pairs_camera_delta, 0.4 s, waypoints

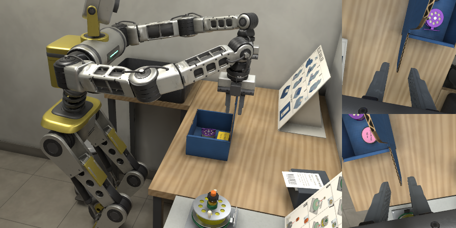R 203 -14 1172, 1 83 56, 97 13 -20, 28. L 277 -155 1441, -5 92 38, -97 -14 20, 31. Base. Camera 775, 3 -88 -47

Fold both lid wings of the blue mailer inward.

R: position x=-1 y=+0 z=+0 rotation rx=+0.2 ry=+0.2 rz=+0.0 grip=+3 | L: position x=-1 y=+0 z=+0 rotation rx=+0.0 ry=+0.0 rz=-0.4 grip=+1 | base forward=+0 left=+0 turn_left=+0.0
